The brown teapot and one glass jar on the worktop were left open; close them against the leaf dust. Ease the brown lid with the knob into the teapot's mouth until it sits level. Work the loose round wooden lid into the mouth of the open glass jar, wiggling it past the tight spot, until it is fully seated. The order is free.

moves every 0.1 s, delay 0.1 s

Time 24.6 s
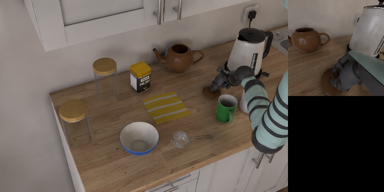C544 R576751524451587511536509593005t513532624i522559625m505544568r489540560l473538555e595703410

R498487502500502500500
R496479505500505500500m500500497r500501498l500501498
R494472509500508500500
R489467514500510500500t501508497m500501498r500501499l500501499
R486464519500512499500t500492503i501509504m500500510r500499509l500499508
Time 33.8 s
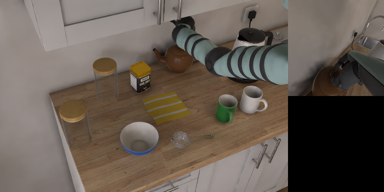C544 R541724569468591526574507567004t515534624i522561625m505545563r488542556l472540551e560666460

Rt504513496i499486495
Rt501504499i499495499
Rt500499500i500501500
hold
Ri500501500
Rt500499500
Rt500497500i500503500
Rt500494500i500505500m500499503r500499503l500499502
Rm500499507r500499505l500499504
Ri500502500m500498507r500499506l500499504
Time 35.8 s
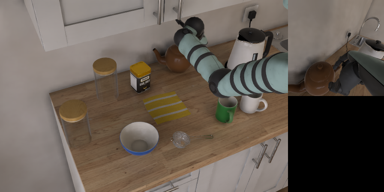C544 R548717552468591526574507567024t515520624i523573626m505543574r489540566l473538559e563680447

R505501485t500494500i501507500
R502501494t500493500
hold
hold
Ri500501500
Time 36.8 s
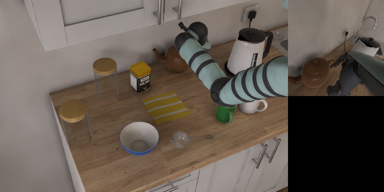C544 R550718546468591526574507567037t515510624i524582626m505543574r489540566l473538559e564684443

hold
hold
hold
hold
hold
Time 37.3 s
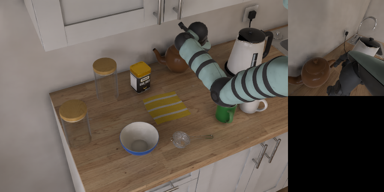C544 R550718546468591526574507567037t515510624i524582626m505543574r489540566l473538559e564684443

done
